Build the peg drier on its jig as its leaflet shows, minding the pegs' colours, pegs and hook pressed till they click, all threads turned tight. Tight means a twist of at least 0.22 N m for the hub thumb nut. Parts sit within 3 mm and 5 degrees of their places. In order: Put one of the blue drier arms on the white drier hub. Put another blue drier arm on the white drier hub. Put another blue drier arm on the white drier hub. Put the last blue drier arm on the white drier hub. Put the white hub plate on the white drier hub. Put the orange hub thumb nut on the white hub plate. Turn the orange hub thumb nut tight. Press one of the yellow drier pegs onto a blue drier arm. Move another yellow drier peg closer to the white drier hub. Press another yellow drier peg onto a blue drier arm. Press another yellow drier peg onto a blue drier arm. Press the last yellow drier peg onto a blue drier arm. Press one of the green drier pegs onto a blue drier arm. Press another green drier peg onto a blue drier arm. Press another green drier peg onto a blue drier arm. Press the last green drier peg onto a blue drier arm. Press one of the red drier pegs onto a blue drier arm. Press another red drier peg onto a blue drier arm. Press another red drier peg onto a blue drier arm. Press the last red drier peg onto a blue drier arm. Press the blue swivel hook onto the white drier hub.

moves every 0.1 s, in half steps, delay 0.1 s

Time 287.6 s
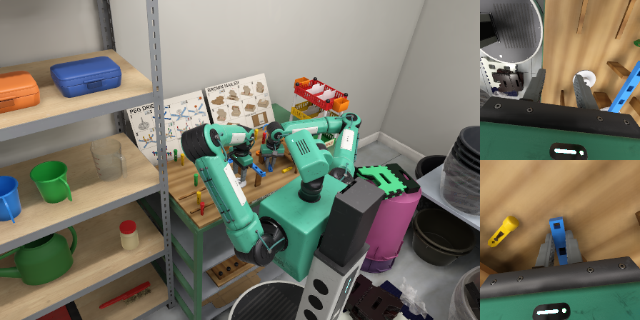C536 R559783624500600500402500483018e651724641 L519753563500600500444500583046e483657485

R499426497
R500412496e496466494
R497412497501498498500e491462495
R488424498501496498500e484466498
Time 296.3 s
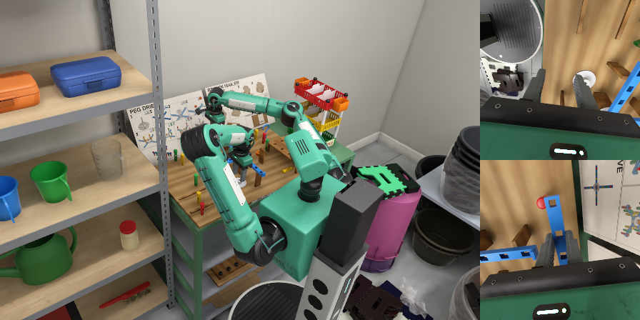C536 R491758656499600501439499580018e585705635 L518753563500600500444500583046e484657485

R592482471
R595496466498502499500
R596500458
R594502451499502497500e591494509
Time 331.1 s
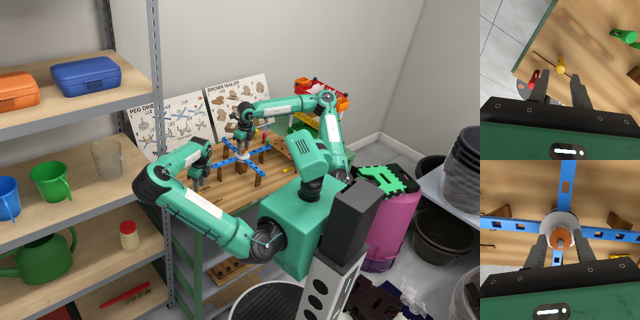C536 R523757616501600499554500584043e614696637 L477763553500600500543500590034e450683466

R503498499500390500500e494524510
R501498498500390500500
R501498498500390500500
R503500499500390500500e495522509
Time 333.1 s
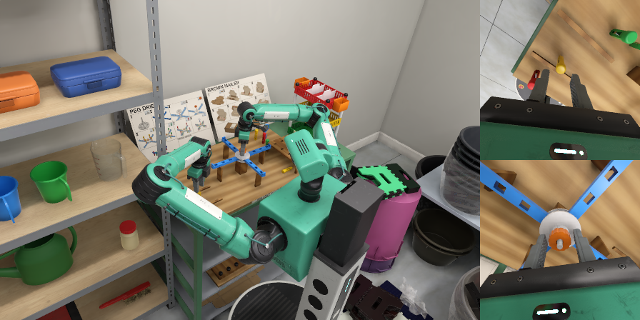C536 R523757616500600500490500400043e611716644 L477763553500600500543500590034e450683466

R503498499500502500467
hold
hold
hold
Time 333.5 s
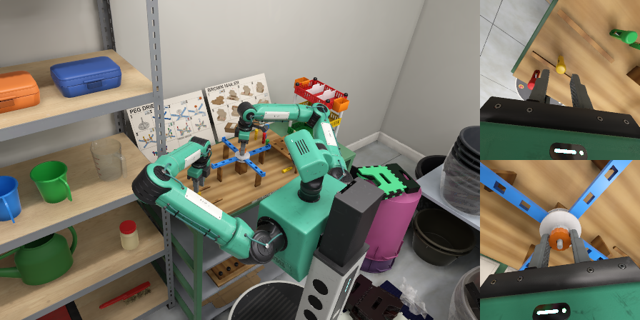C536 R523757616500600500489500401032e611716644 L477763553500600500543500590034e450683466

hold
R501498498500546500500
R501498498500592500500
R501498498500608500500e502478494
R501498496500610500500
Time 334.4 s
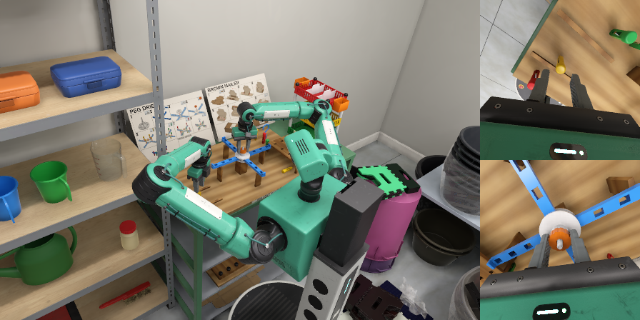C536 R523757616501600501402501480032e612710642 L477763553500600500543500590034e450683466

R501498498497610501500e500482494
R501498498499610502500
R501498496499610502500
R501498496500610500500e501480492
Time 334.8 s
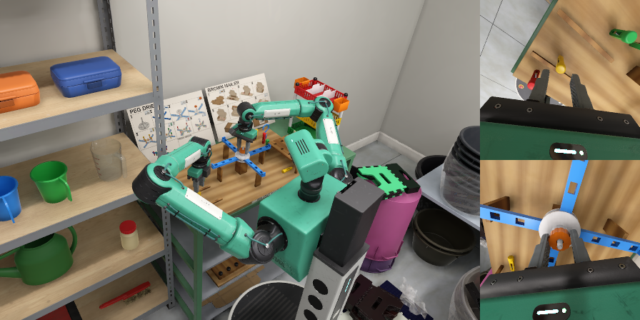C536 R524757616501600500419501559032e613705641 L477763553500600500543500590034e450683466

R501498496500612500500
R501498496500612500500
R501498496499610502500e502476490
R501498498499610502500
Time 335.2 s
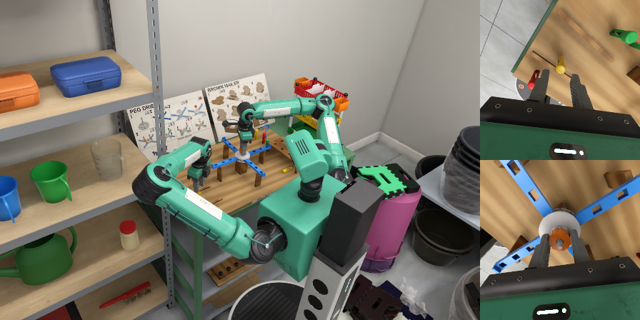C536 R524757616502600500489500599032e613701639 L477763553500600500543500590034e450683466

R499498497500610500500
R499498497500610500500e498476489
R500498496500610500500
R501498496502610501500e499472485
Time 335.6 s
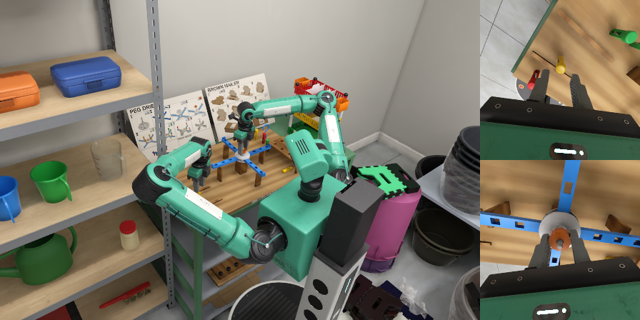C536 R524757616501600499566500575032e614696637 L477763553500600500543500590034e450683466

R501498496499610502500
R501500498499610502500e498470482
R499500497500612500500
R500500496500612500500
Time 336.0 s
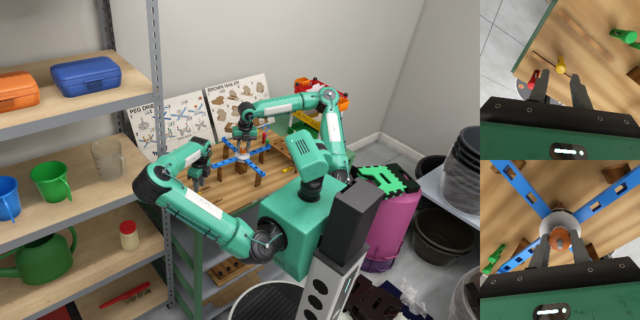C536 R523757616500600499600500492032e614687632 L477763553500600500543500590034e450683466

R500500496500610500500
R501500496500602500511e493470478
R501500496500564500500
hold
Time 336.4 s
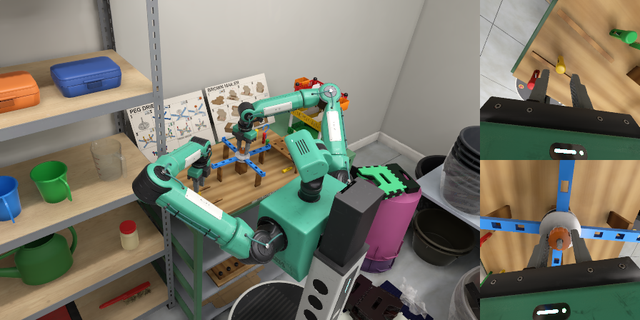C536 R524757616501600500573500432043e614682629 L477763553500600500543500590034e450683466

R501498498499504502500
R500498500499492502500
R503498499500454500500
R503498499500412500500
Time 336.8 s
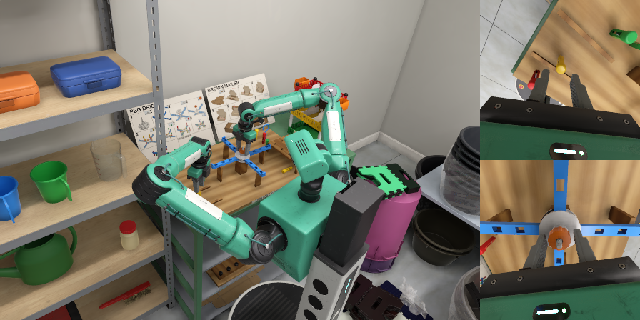C536 R523757616500600500575500434043e614682628 L477763553500600500543500590034e450683466

R502498501500394500500e498532523
R500498500500390500500
R501498498502390501500
R503500499502390501500
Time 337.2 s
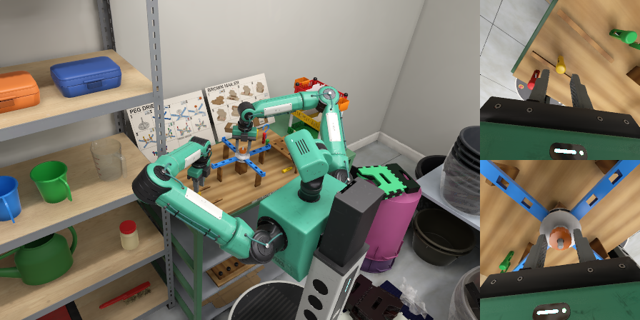C536 R523757616500600499600500507043e614688633 L477763553500600500543500590034e450683466

R503498499501390498500e494528515
R503498499501388498500
R501498498500390500500e495526513
R501500498500390500500
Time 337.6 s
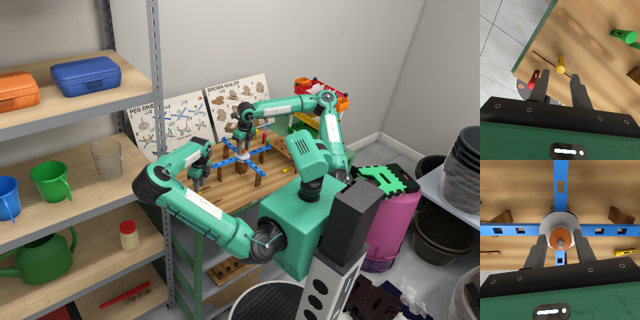C536 R523757616501600499562500578043e614695636 L477763553500600500543500590034e450683466

R501498498500390500500
R501498498500390500500e494524510
R503498499500390500500
R503498499500390500500
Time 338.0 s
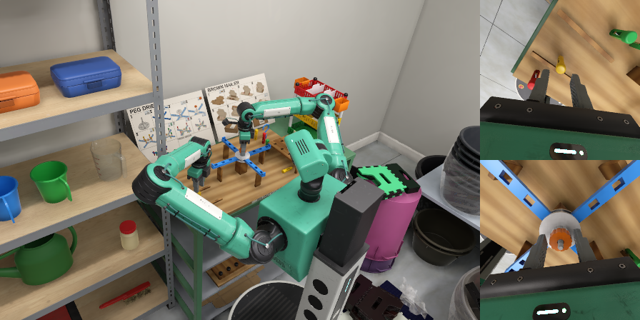C536 R523757616501600500484500599043e613700639 L477763553500600500543500590034e450683466

R503500499500390500500e495522509
R500500500500390500500
R501498498500390500500
R501498498500390500500e493520506
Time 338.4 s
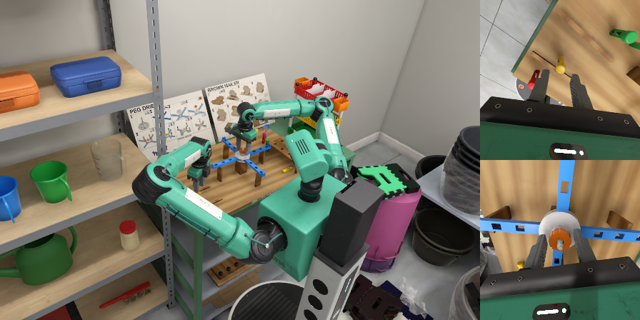C536 R523757616501600500417501555043e613705641 L477763553500600500543500590034e450683466

R503498499500390500500
R503498499501390498500
R501500498501390498500e495518507
R501500498500388500500
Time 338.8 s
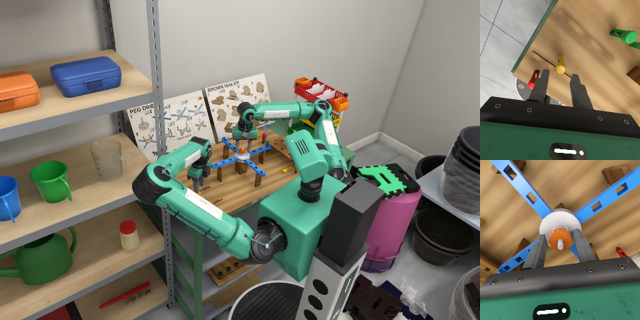C536 R524757616501600500403501476043e612710642 L477763553500600500543500590034e450683466

R501498498500388500500
R501498498500390500500e493522506
R501498498500390500500
R501498498502398501500e497512503
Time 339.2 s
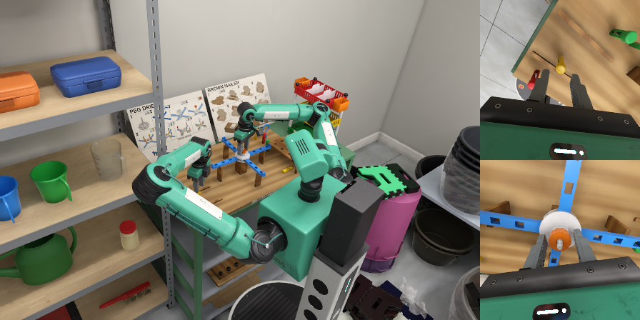C536 R523757616500600500462500408043e611715644 L477763553500600500543500590034e450683466

R501500498502436501500
R501498498500476500500
hold
R503498499500500500460
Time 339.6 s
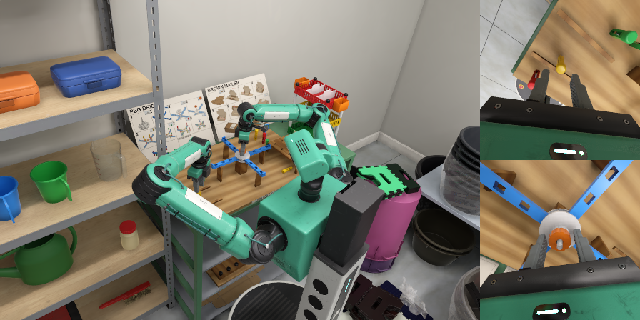C536 R523757616500600500490500400043e611716644 L477763553500600500543500590034e450683466

R503498499500502500460
R501498498500502500467
hold
hold
hold
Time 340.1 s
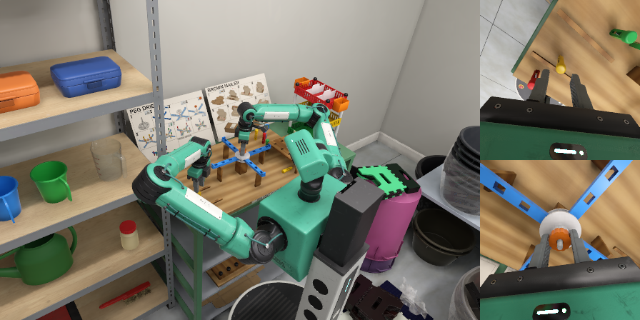C536 R523757616500600500489500401032e611716644 L477763553500600500543500590034e450683466

R501498498500546500500
R501498498500592500500
R501498498500608500500e500482496
R501498498500610500500
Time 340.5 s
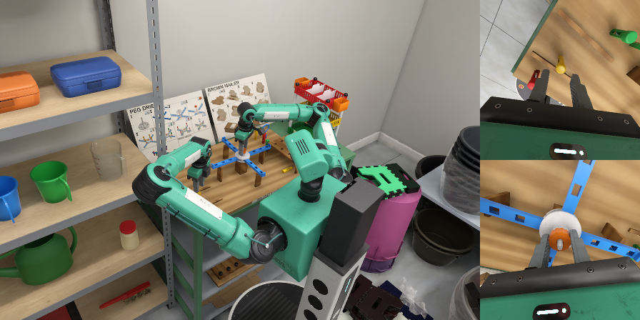C536 R523757616500600500448500414032e611715644 L477763553500600500543500590034e450683466

R501498498500610500500
R501498498500610500500e502482494
R501498496499610502500
R501498496499612502500
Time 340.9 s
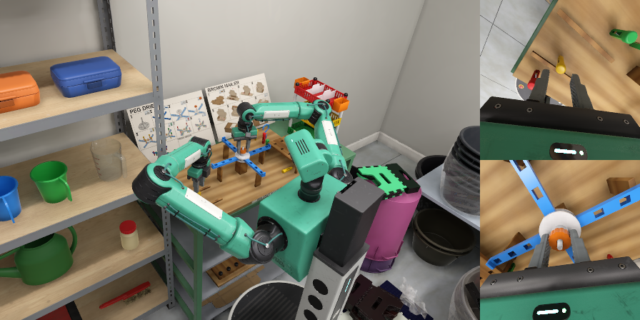C536 R523757616501600500402501480032e612710643 L477763553500600500543500590034e450683466

R501498496500612500500e498480493
R501498496500610500500
R501498496499610502500e501478492
R501498496499610502500
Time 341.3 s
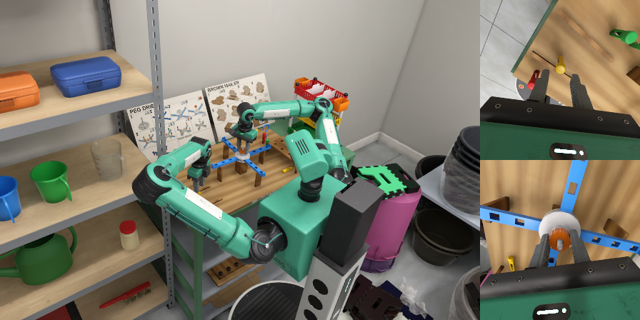C536 R523757616501600500419501559032e612706641 L477763553500600500543500590034e450683466

R501500496500610500500
R501500498500610500500e499478491
R501500498499612502500
R501500496499610502500
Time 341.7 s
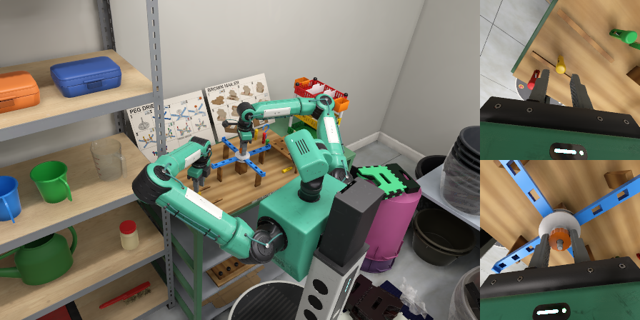C536 R524757616502600500489501599032e613701639 L477763553500600500543500590034e450683466

R501500496500610500500e500476489
R500500496500604500500
R501500496500564500500
R501498498500522500500
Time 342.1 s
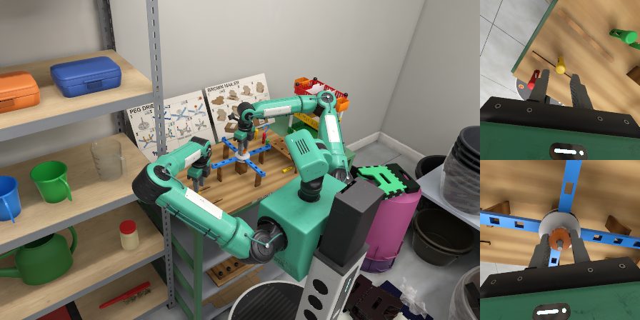C536 R524757616501600499561500579032e614696637 L477763553500600500543500590034e450683466

hold
hold
R501498496502536501500
R501500496502570501500e500482489
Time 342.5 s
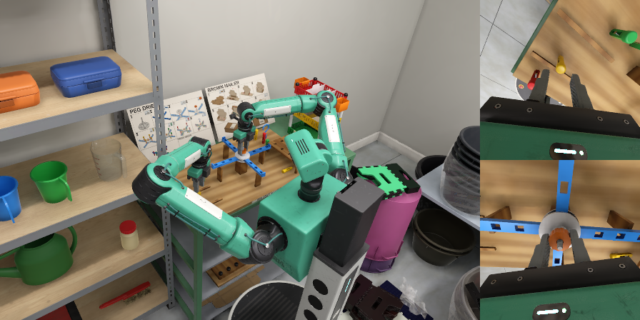C536 R523757616501600499567500575032e614696637 L477763553500600500543500590034e450683466

R500500496500584500500
R500500496500586500500
R500500496500586500500e498476489
R501500496500580500500
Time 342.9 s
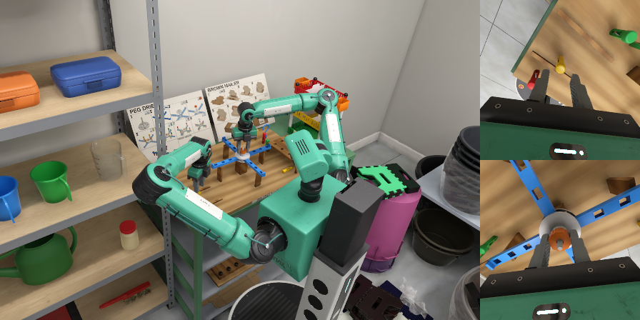C536 R523757616501600499598500522032e614692635 L477763553500600500543500590034e450683466

R501500496500550500500
R501500496500520500500
hold
hold
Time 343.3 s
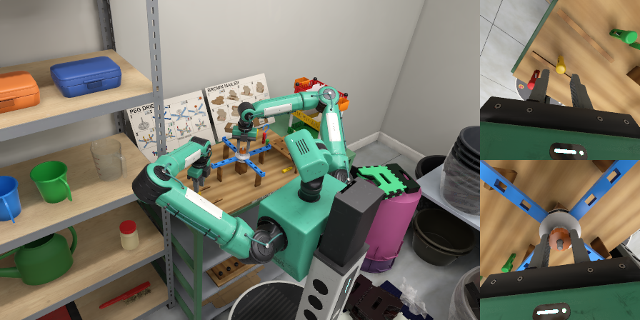C536 R524757616500600499600499491032e615688633 L477763553500600500543500590034e450683466

R500500496500544500500
R500500496500580500500e494476483
R500500496500562500500
hold
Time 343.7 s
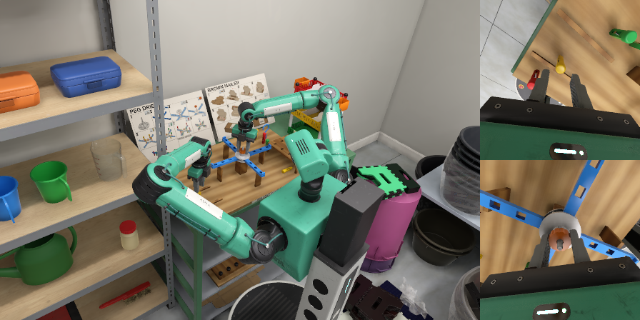C536 R524757616500600499591499458032e614686631 L477763553500600500543500590034e450683466

hold
hold
L500518500
L500534500
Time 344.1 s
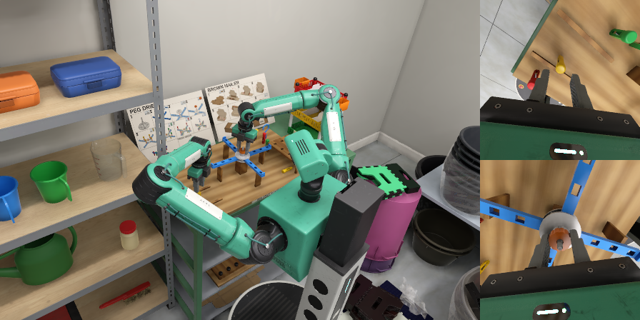C536 R523757616500600499589499454032e614685630 L477763553500600500543500590034e450683466

L500534500
L499524497501500503500
L499516497
L501510498
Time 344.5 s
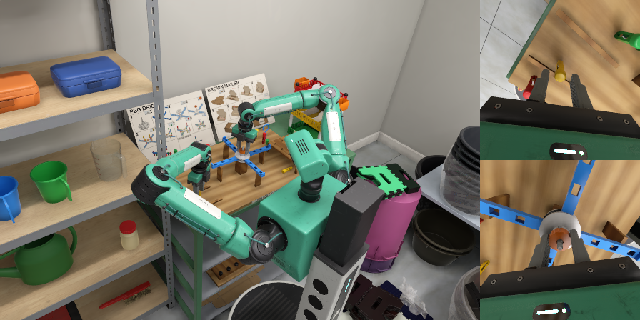C536 R523757616500600499589499454032e614685630 L477770553499600500543500590034e448685468

hold
R500500496500502500512 L501502496500500500466
hold
hold
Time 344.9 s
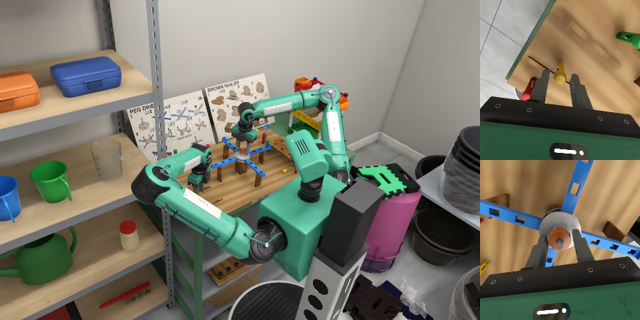C536 R523757616500600499589499454044e614685630 L477771553499600500543500590022e448686469

hold
R503494499 L502494501
R503476499 L506478502
R503456499 L512462507500502500500e511484504
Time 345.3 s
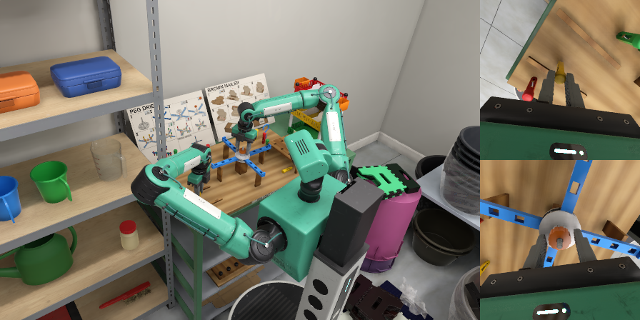C536 R523757616501600499588499453044e614685630 L477771553499600500543500590017e448686469

R505448504502494501500 L530458522500506500500e518478526
R506454513500488500500 L551460541500508500500e524478550
R510474530500476500500 L568462556500510500500e530478567
R514494546500462500500 L576464564500512500500e535480576
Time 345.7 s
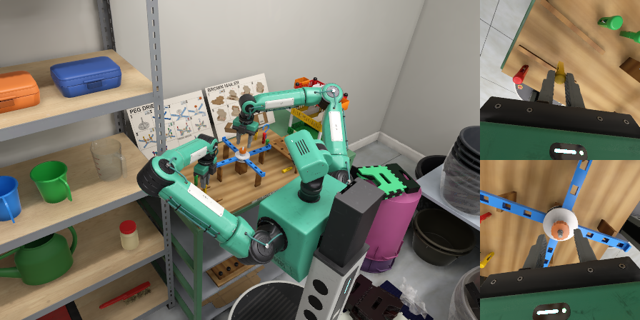C536 R524747618500600499591499459044e616683629 L485762560499600500547500588017e452681474

R520508564500446500500 L580464565500514500500e538482579
R524516576500436500490 L580462565501514498500e541486576
R525518578500434500500 L580462565503514499500e546488576
R525518578502432501500 L579462563502512501500e548490574
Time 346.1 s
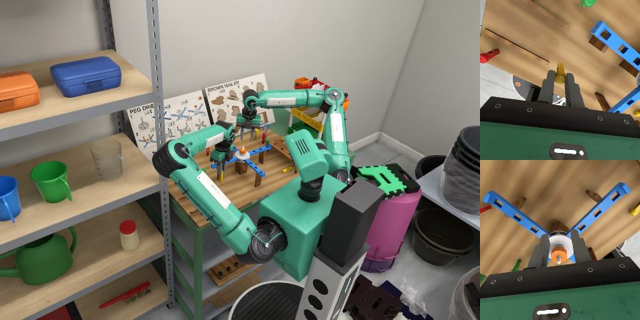C536 R528749633500600499600500500034e621689634 L502754574500600500555500583017e461677490

R524518578502432501500 L579464563500512500500e553494574
R524518578503432499500 L579464563500514500500e556498573
R521518579503432499500 L578464564502514501500e557500569
R524518578502432501500 L575464561503512499500e558502567
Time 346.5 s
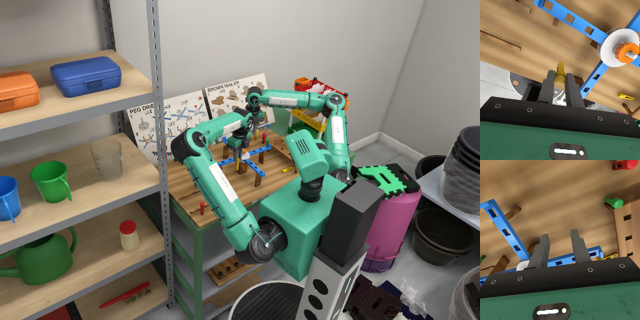C536 R533754650501600499587500549034e625698638 L519747589499600500563501577017e473675506

R524516578500432500500 L567470554501510498500e554506559
R522516577500432500500 L554480542500508500500
R522518577502430501500 L535500526502506501500
R524518576502430501500 L517516513
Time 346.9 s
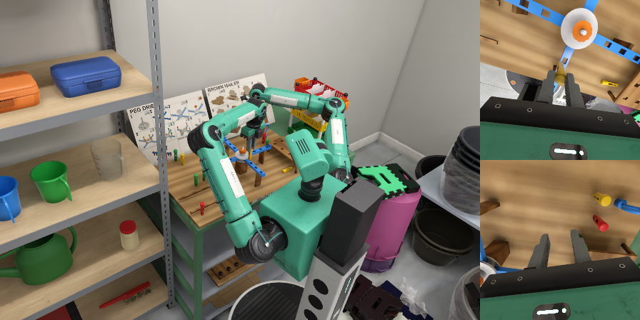C536 R539759670501600499546501589034e627707641 L533742601499600500569501572017e486676520

R522516575502432501500 L506514502
R519514572502436501500
R517512556502450501500
R513506537502466501500e488508504
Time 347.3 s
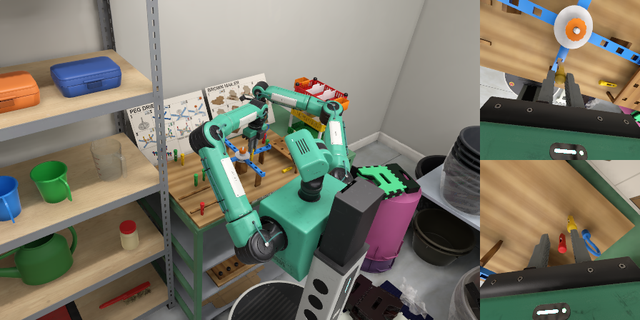C536 R543762686500600499503501600034e626712643 L534744601499600500569500572017e486676521

R508502518503482499500e489502502
Re491498501
hold
L501498498
